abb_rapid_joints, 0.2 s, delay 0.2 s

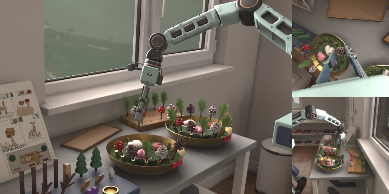R joints 18 61 51 81 -29 52 -8, 594 215 137, -4 35 -94, 62 -73 -30, 35. Torso joints 352. Base. Camera -306 1209 596, 63 -72 -28, -74 -67 6
MoveAbsJ [18.4,61.3,51.3,80.6,-29.3,52.0,-8.3], vmax, fine, tool0;
g_MoveTo 34.9;
Set_torso [352.2];
Set_base [0.0,0.0,0.0];

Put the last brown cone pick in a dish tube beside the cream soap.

MoveAbsJ [17.8,61.8,50.5,81.7,-29.7,50.1,-7.7], vmax, fine, tool0;
g_MoveTo 30.2;
Set_base [-0.1,0.0,0.0];
